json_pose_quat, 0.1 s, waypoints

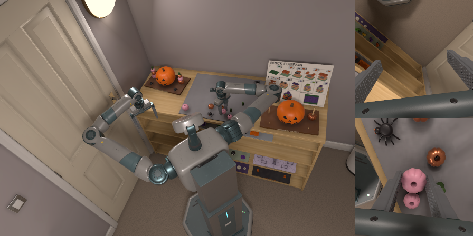R 437 -420 48, 0 0 -100, 24 -97 0, 46. L 507 127 293, 0 0 -100, 0 100 0, 128. Base. Camera -650 233 1581, 62 -17 -76, -47 -86 -20
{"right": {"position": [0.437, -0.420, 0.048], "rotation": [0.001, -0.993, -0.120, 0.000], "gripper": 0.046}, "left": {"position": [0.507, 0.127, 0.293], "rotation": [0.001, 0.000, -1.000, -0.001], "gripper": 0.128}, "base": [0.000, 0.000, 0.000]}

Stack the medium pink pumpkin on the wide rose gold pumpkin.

{"right": {"position": [0.389, -0.467, 0.085], "rotation": [-0.001, -0.993, -0.122, 0.001], "gripper": 0.036}, "left": {"position": [0.507, 0.128, 0.293], "rotation": [0.001, 0.000, -1.000, 0.000]}}
